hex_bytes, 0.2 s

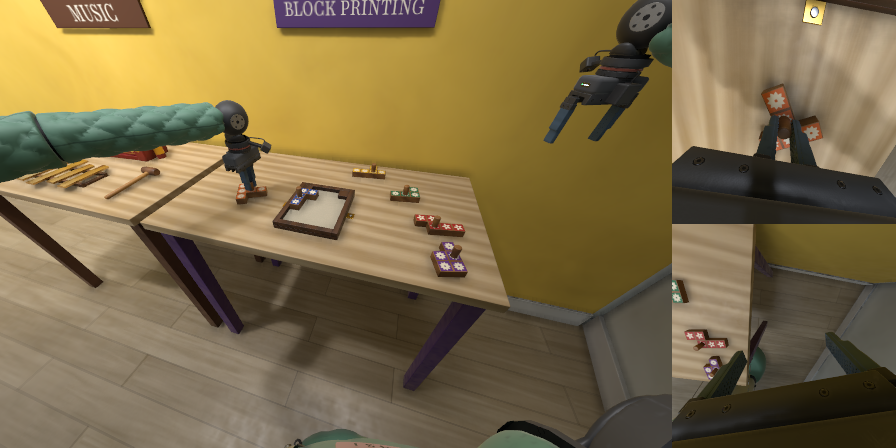R 568 196 541, 0 100 0, 99 0 12, 110. L -287 395 649, 0 100 0, -36 0 -93, 17. Camera 441, 0 66 75, 100 0 0

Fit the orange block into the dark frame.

7FF80180080080080000093282B6647FD8026CCFFF
